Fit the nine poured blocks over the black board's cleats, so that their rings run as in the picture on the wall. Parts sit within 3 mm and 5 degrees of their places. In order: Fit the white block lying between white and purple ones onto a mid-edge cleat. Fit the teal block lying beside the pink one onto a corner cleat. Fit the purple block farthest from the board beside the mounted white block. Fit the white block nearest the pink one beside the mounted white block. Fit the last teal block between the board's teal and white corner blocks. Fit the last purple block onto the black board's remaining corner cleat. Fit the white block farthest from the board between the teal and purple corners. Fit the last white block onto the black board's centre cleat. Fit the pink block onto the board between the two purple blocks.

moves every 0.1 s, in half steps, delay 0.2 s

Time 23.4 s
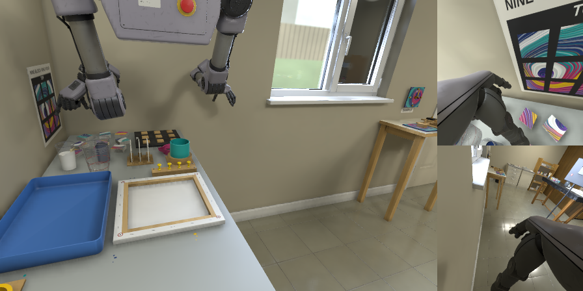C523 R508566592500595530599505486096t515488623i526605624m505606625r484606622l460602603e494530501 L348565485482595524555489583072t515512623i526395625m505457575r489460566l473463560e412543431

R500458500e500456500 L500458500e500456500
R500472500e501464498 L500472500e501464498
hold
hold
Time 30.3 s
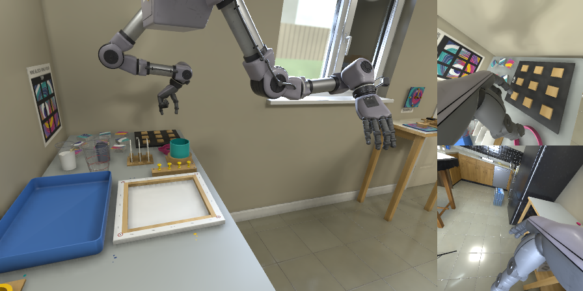C523 R630558422530595502493505400096t515488623i526605624m505606625r484606622l460602603e538521429 L432578535510596474598486485044t515494624i524413625m505457574r489460566l473462560e385508501

L408522456464488520500
L409522458465488519500
L411522459465486519500
L413524460466484517500
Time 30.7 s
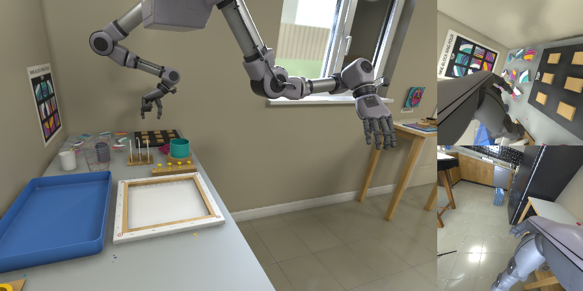C523 R630558422530595502493505400096t515488623i526605624m505606625r484606622l460602603e538521429 L410582524499587450600499496044t515494624i524413625m505457574r489460566l473462560e375497514

L416524463467480513500
L415524465470478512500
L414524467470474510500
L415526465472470506500
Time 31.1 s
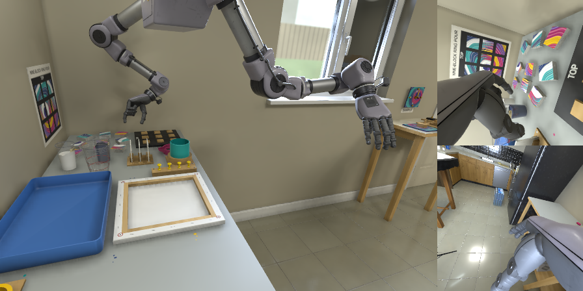C523 R630558422530595502493505400096t515488623i526605624m505606625r484606622l460602603e538521429 L394586516498575434599509508044t515494624i524413625m505457574r489460566l473462560e372490525

L412526466476468501500
L411526464481468499500
L411524464484468496500
L421520465490472492500
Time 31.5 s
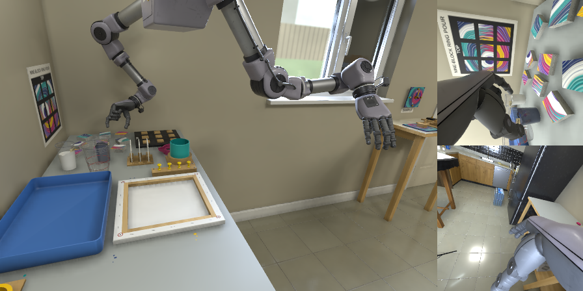C523 R630558422530595502493505400096t515488623i526605624m505606625r484606622l460602603e538521429 L374591508515561422594515530044t515494624i524413625m505457574r489460566l473462560e371488529

L438518472497480492500
L454516476500488494500
L477510487
hold
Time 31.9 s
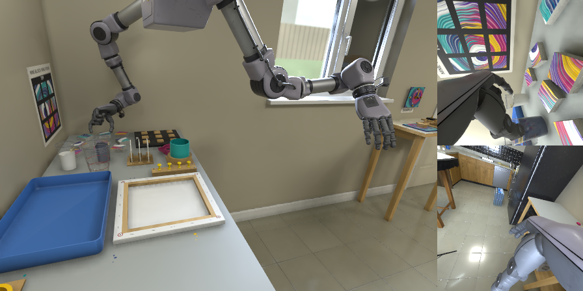C523 R630558422530595502493505400096t515488623i526605624m505606625r484606622l460602603e538521429 L363595502529557423590511542044t515494624i524413625m505457574r489460566l473462560e371489527

L500500500
hold
hold
hold
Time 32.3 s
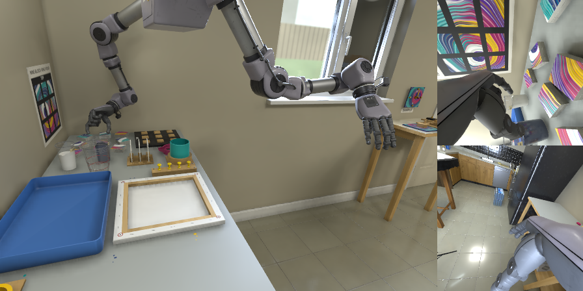C523 R630558422530595502493505400096t515488623i526605624m505606625r484606622l460602603e538521429 L362595502529558423590511542044t515494624i524413625m505457574r489460566l473462560e371489526

L499522504
L496544505498498499500
L499562504
L496564505499500502500
L499562504
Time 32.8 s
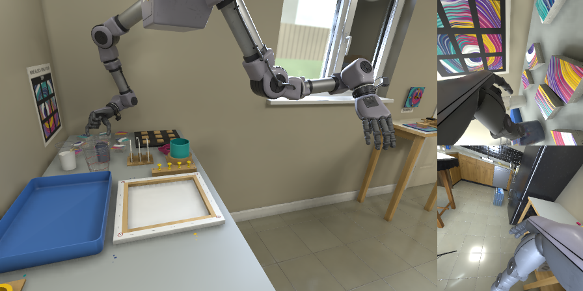C523 R630558422530595502493505400096t515488623i526605624m505606625r484606622l460602603e538521429 L362602503530557423590511543044t515494624i524413625m505457574r489460566l473462560e376498525

L500554500
L500540500
L500526500
L499512502
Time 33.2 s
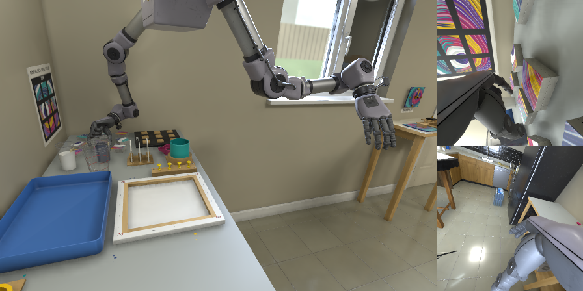C523 R630558422530595502493505400096t515488623i526605624m505606625r484606622l460602603e538521429 L362613503530557423590511543044t515494624i524413625m505457574r489460566l473462560e387511524

hold
hold
hold
L500502500t500498500i500503500
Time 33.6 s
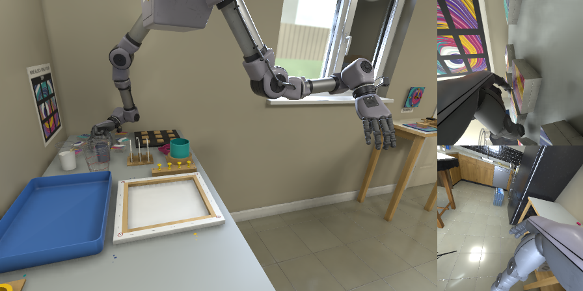C523 R630558422530595502493505400096t515488623i526605624m505606625r484606622l460602603e538521429 L362615503529557423590511542044t515494624i524413625m505457574r489460566l473462560e389513524

Lt500494500i499506500
L500502500t500491500
L500502500t500496500i500506500
L500504500t500497500i500505500
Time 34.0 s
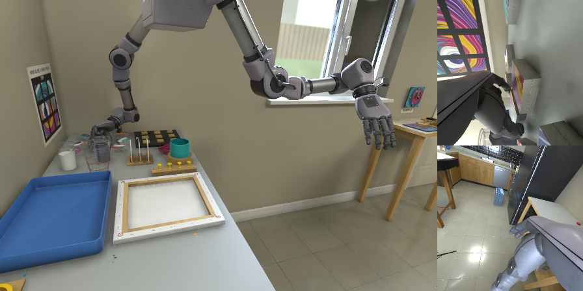C523 R630558422530595502493505400096t515488623i526605624m505606625r484606622l460602603e538521429 L361615503529557423590511542037t515489624i524418625m505457574r489460566l473462560e390513524

Lt500502500i500501500
L500498500t501495500i500505500m500500499r500500499l500500499
L500492500t501489499i499510499m500500497r500500497l500500497
L499486502t501485499i499513499
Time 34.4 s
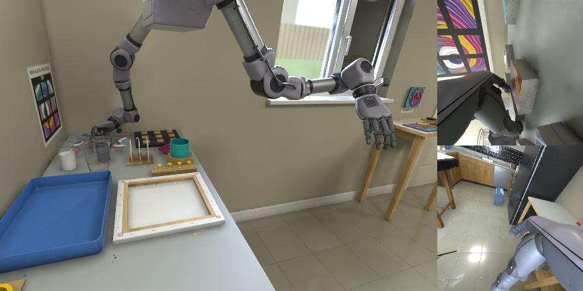C523 R630558422530595502493505400096t515488623i526605624m505606625r484606622l460602603e538521429 L362615503529557423590511542034t515488624i523421625m505457574r489460565l473462559e390514524

L503480503500504500500m500500497r500500497
L509476510500512500500t501484498i499515498m500500497r500500497l500500498
L516472515498522499500m500500497l500500498
L521474523498530499500t502485498m500500497r500500497l500500498
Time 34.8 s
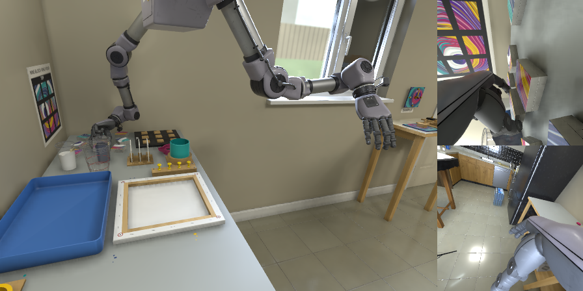C523 R630558422530595502493505400096t515488623i526605624m505606625r484606622l460602603e538521429 L362612504526557422591511539033t514486624i523421626m505457570r489460562l473462556e385509523

L523478528498536499500m500500497r500499497l500500498
L525484531498540499500
L525488529497540497500m500500497r500499498l500499498
L526492527499540497500
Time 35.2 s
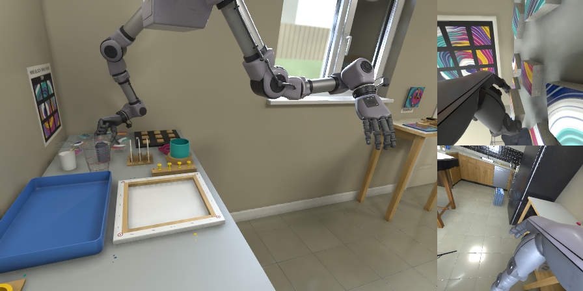C523 R630558422530595502493505400096t515488623i526605624m505606625r484606622l460602603e538521429 L366607510503556417599511512032t514486624i523421626m505456566r488459558l473462554e382505521

L526494527499540497500t503485498m500499497r500499498l500499498
L526494527501540496500
L526494527501540496500
L526494527501540496500r500499499l500499499
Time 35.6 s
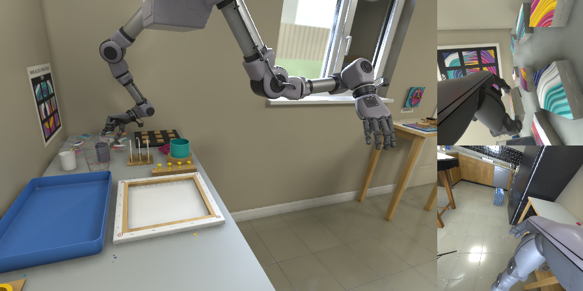C523 R630558422530595502493505400096t515488623i526605624m505606625r484606622l460602603e538521429 L370605515484556419599509486033t514486624i523421626m505456563r488458556l473461552e383507517

L528496528501540496500
L527496530503540497500
L527496530504540500500
L528496528504540500500
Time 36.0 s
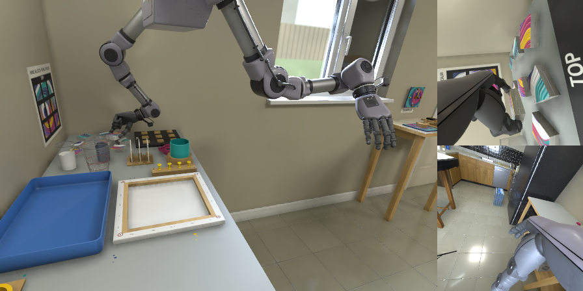C523 R630558422530595502493505400096t515488623i526605624m505606625r484606622l460602603e538521429 L376604522461558429590507456033t515486624i523421626m505455563r488457555l472460551e386510510

L530496529505540498500
L527496530505540498500
L527496530505542498500
L528498528504540500500
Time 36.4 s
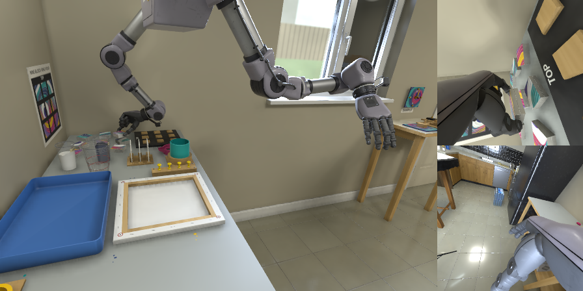C523 R630558422530595502493505400096t515488623i526605624m505606625r484606622l460602603e538521429 L381603529443561445574508433033t515486624i523421626m505455563r488457555l472460551e389512503

L526498527504540500500
L526498527504540501500
L524496526504542501500
L524498526504540501500
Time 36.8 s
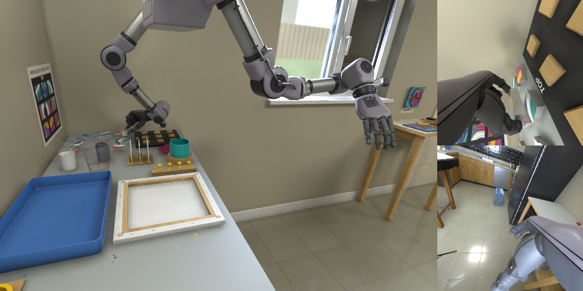C523 R630558422530595502493505400096t515488623i526605624m505606625r484606622l460602603e538521429 L385602535431562462555510417033t515486624i523421626m505455563r488457555l472460551e392513497

L525498525502540501500
L525498525502540501500
L525498525502542501500
L523498524501540503500
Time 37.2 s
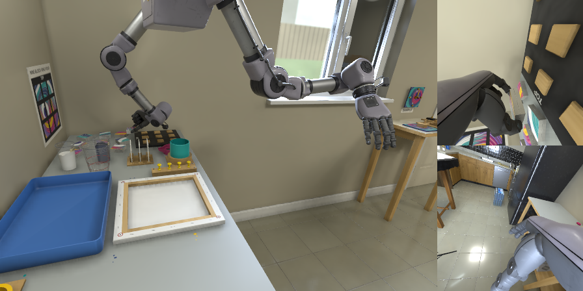C523 R630558422530595502493505400096t515488623i526605624m505606625r484606622l460602603e538521429 L391602541422561484529512405033t515486624i523421626m505455563r488457555l472460551e393513493

L523500524501540503500
L521500523501540503500
L521500523501542503500
L521502523501540503500
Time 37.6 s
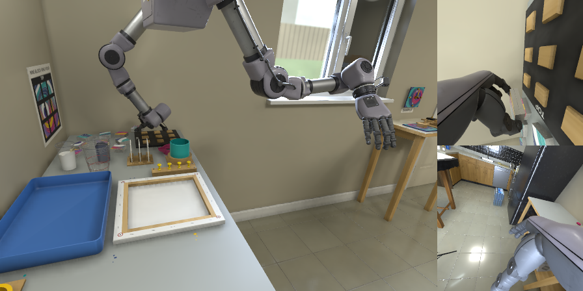C523 R630558422530595502493505400096t515488623i526605624m505606625r484606622l460602603e538521429 L396602547420560507500513401033t515486624i523421626m505455563r488457555l472460551e392512491

L521502523501540503500
L519502522501540503500
L520502521499540502500
L519504522499540502500
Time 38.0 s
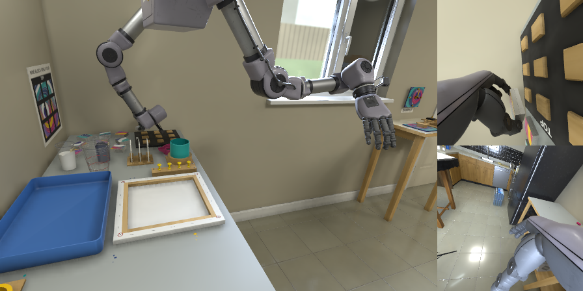C523 R630558422530595502493505400096t515488623i526605624m505606625r484606622l460602603e538521429 L401602553425557533468513406033t515486624i523421626m505455563r488457555l472460551e390510491

L519504522500540500500
L518504524498542499500
L518504524497542501500
L518504524497540501500
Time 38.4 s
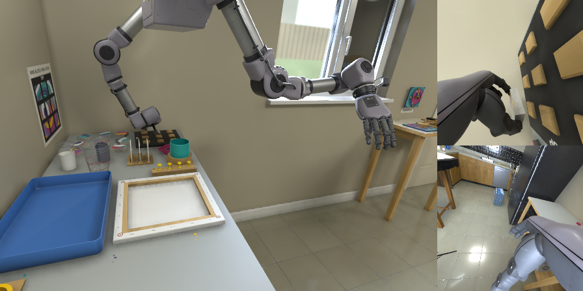C523 R630558422530595502493505400096t515488623i526605624m505606625r484606622l460602603e538521429 L405603558435557551445512417033t515486624i523421626m505455563r488457555l472460551e386507495

L518504524498540499500
L516504525498540499500
L515506527498540499500
L516508525498536499500
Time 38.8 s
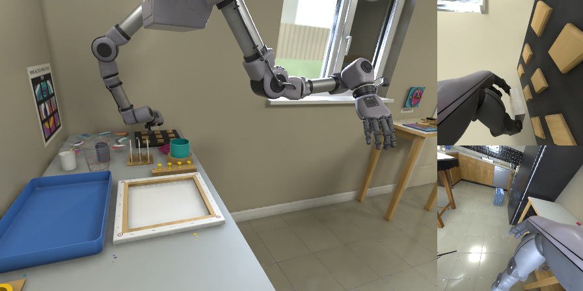C523 R630558422530595502493505400096t515488623i526605624m505606625r484606622l460602603e538521429 L410604564454557568422511439033t515486624i523421626m505455563r488457555l472460551e382505502

L515508523500532500500
L511510517500524500500
L508510514498518499500
L503506508498510499500t503485498
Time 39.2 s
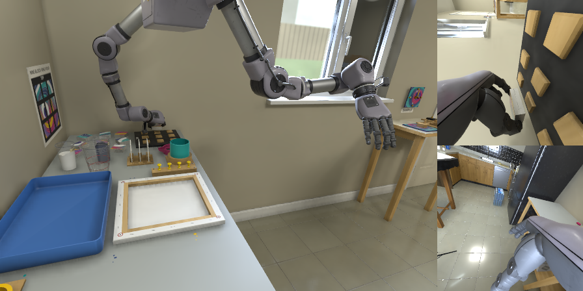C523 R630558422530595502493505400096t515488623i526605624m505606625r484606622l460602603e538521429 L413605568468557576411510455033t515486624i523421626m505455563r488457555l472460551e380504511

L501502503
hold
hold
L500504496503498499500
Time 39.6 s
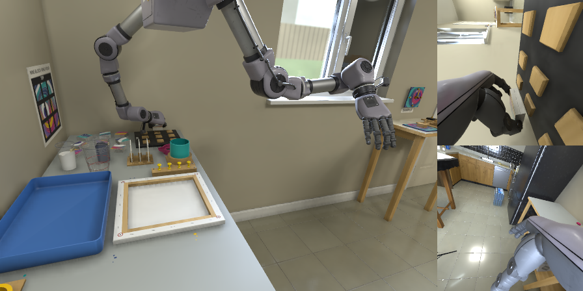C523 R630558422530595502493505400096t515488623i526605624m505606625r484606622l460602603e538521429 L414606569472558577409510459033t515486624i523421626m505455563r488457555l472460551e380504513

L499510491504498500500
L499516491
L500516496502498501500
L500516500
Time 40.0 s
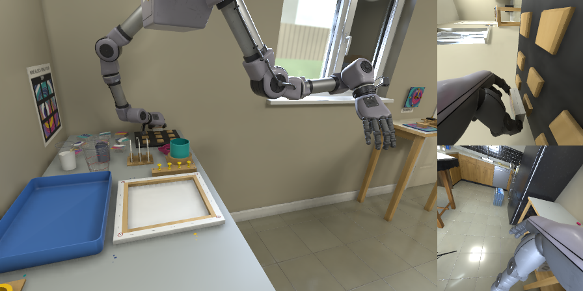C523 R630558422530595502493505400096t515488623i526605624m505606625r484606622l460602603e538521429 L413608568471556577410511458033t515486624i523421626m505455563r488457555l472460551e382506511

L500518500
L500514500
L500510500
L500506500
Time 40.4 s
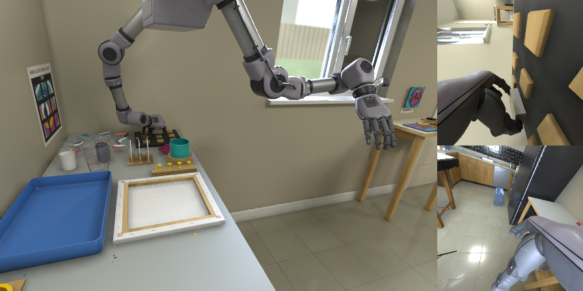C523 R630558422530595502493505400096t515488623i526605624m505606625r484606622l460602603e538521429 L413611568471556578410511458033t515486624i523421626m505455563r488457555l472460551e385509511

hold
hold
hold
Lt501493499i499508499
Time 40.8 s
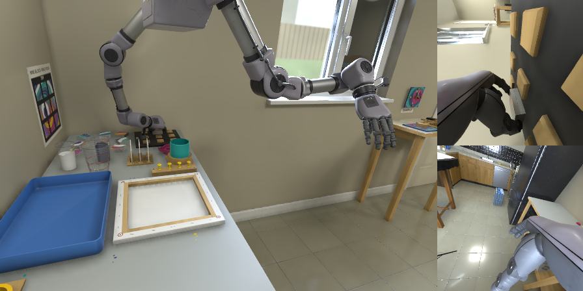C523 R630558422530595502493505400096t515488623i526605624m505606625r484606622l460602603e538521429 L413612568471556577410511458034t515487624i523421626m505455563r488457555l472460551e385509511

L501502498t501500500i500501500
Lt500501500i500499500
L499500497
L500494500t500501500i500499500
L500490500i500499500
L496482500500498500500t500505500i500495500m500500501r500500501
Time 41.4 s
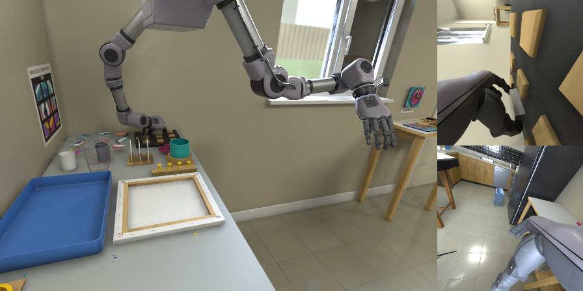C523 R630558422530595502493505400096t515488623i526605624m505606625r484606622l460602603e538521429 L413612568470556577410511457036t515488624i524419626m505455563r488457555l472460551e385509511

L490474498500494500500t500506500i500494500m500501505r500502505l500501504
L482468495500488500500i500496500m500502507r500503506
L472466494500480500500m500501507r500503507l500501504
L463472490500470500500m500500506r500501506l500501504
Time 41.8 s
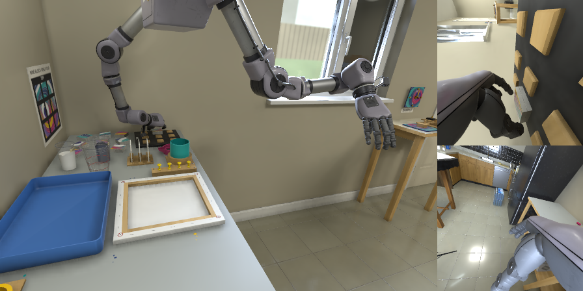C523 R630558422530595502493505400096t515488623i526605624m505606625r484606622l460602603e538521429 L411607567467556576412511453043t515493624i524413626m505457567r488459560l473461554e382505510

L455476489500464500500m500499504l500501504
L451482488502462501500
L449484489502462501500m500500501l500501502
L450488489500462500500m500500501r500500501
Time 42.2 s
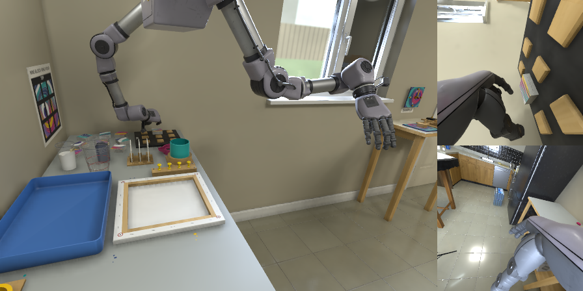C523 R630558422530595502493505400096t515488623i526605624m505606625r484606622l460602603e538521429 L402602565450557566425511434045t514494624i524413626m505456573r489460565l473462558e379502505

L449492489500462500500l500500501
L449494489500462500500
L450496489501462498500
L450496491500460500500
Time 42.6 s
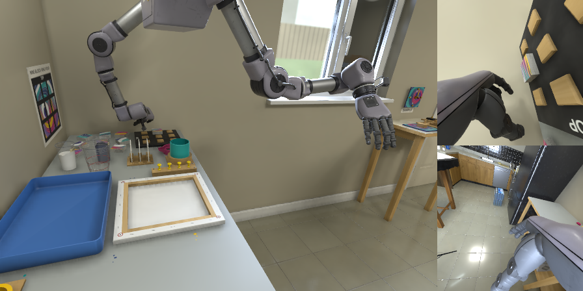C523 R630558422530595502493505400096t515488623i526605624m505606625r484606622l460602603e538521429 L389600562433557548448511415045t514494624i524413626m505456574r489460566l473462560e379501501

L448498491500460500500
L449500489500462500500
L448500491500462500500
L446502490500462500500
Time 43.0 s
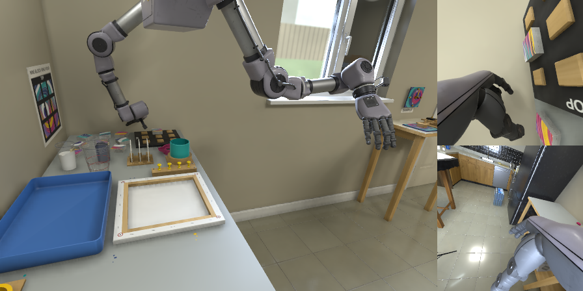C523 R630558422530595502493505400096t515488623i526605624m505606625r484606622l460602603e538521429 L378600559423558528474511404045t514494624i524413626m505456574r489460566l473462560e380501500

L445502492500462500500
L446504490499462502500
L448504491499462502500
L446506490499460502500
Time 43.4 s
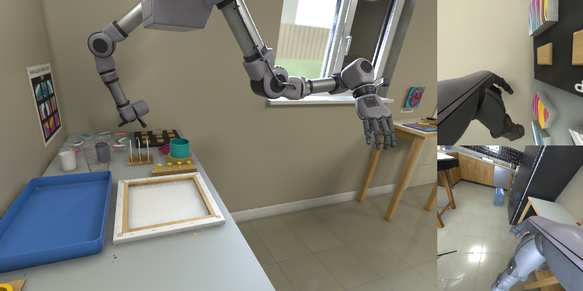C523 R630558422530595502493505400096t515488623i526605624m505606625r484606622l460602603e538521429 L368600557419558509497511401045t514494624i524413626m505456574r489460566l473462560e380502502

L446506490499462502500
L445508492500460500500
L446508490500462500500
L450510489500466500500
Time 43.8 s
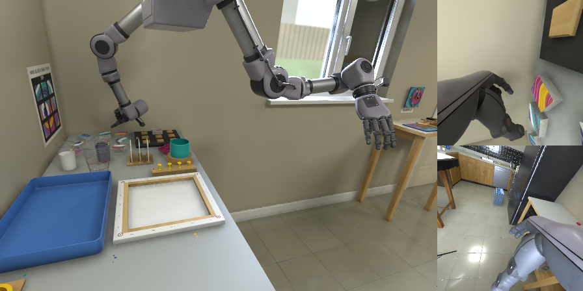C523 R630558422530595502493505400096t515488623i526605624m505606625r484606622l460602603e538521429 L357601554420558486524511404045t514494624i524413626m505456574r489460566l473462560e380503507

L459512489500470500500
L468514494500476500500
L476514501500482500500
L487508501500490500500
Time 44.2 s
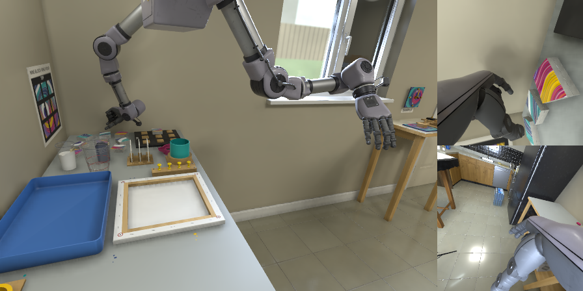C523 R630558422530595502493505400096t515488623i526605624m505606625r484606622l460602603e538521429 L348604551425558468546511412045t514494624i524413626m505456574r489460566l473462560e381504512

hold
hold
L501518498
L501536498499500502500
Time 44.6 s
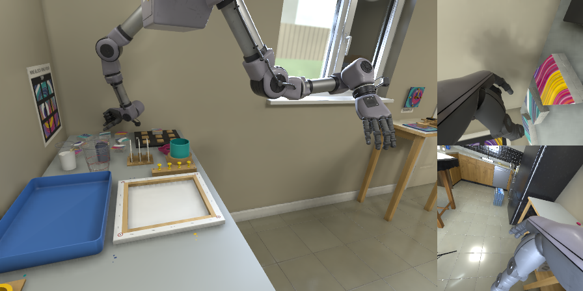C523 R630558422530595502493505400096t515488623i526605624m505606625r484606622l460602603e538521429 L346605551426558466549511413045t514494624i524413626m505456574r489460566l473462560e381505513

L501544496
L501536498
L499528497
L502520501
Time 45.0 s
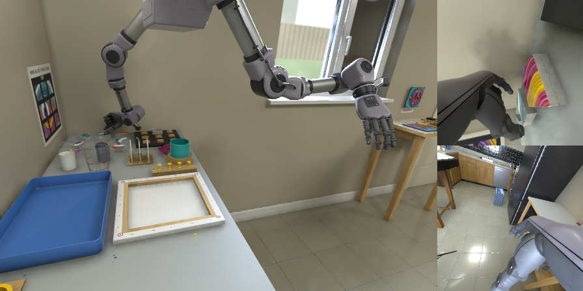C523 R630558422530595502493505400096t515488623i526605624m505606625r484606622l460602603e538521429 L346613551426557465549511413045t514494624i524413626m505456574r489460566l473462560e388512513

hold
L500502500
L498500499
hold
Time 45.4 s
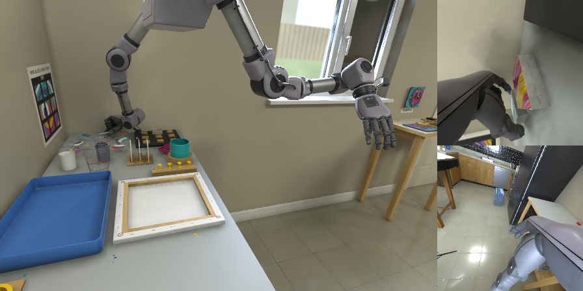C523 R630558422530595502493505400096t515488623i526605624m505606625r484606622l460602603e538521429 L346615551426557466548511413045t514494624i524413626m505456574r489460566l473462560e390514513

Lt501499500
Lt501496500i500504500
L500502500t500492500i499507500
L500504500t500490500i499510500
Lt500497500i500503500r500500499l500500499
L500502500t501493500i500507499m500500498r500500498l500500498
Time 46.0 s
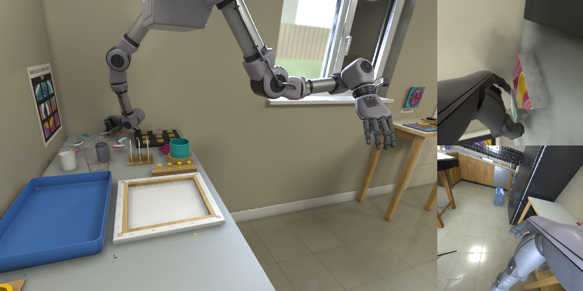C523 R630558422530595502493505400096t515488623i526605624m505606625r484606622l460602603e538521429 L346615551426557466548511413037t515489624i524418626m505456574r489460566l473462560e391515514

Lt501487499i499512498m500500497r500500497l500500497
L500498500i499513498m500500497r500500497
L502492501t502484498i499514498m500500497r500500497l500500498
L502484501i499515498m500500497r500500497l500500498
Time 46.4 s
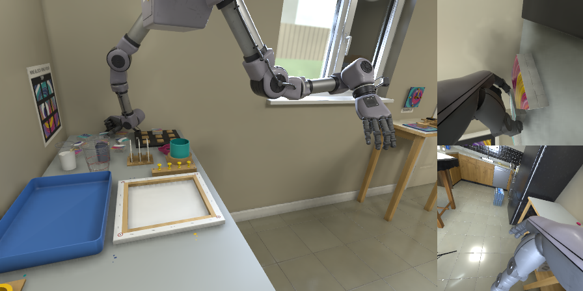C523 R630558422530595502493505400096t515488623i526605624m505606625r484606622l460602603e538521429 L346615551426557466548511413033t514487624i523421626m505456572r489460564l473462557e391515514

L504476500500496500500m500500497r500500497l500500498
L515468495500488500500m500500497r500500497l500500498
L528464494500480500500
L540466490500472500500m500500497r500499497l500499498
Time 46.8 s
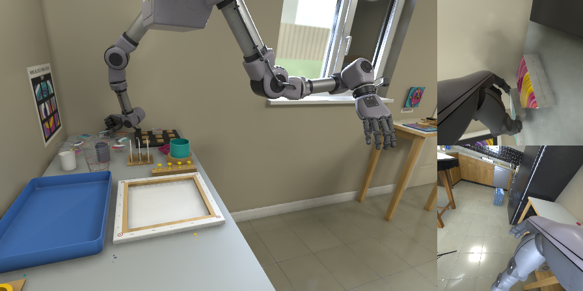C523 R630558422530595502493505400096t515488623i526605624m505606625r484606622l460602603e538521429 L347612550426557464550511414032t514486624i523421626m505456568r489460560l473462555e387511513

L546472488500466500500
L550478487500460500500m500500497l500499498
L550484487500460500500m500499498r500499499l500499498
L553488486500460500500
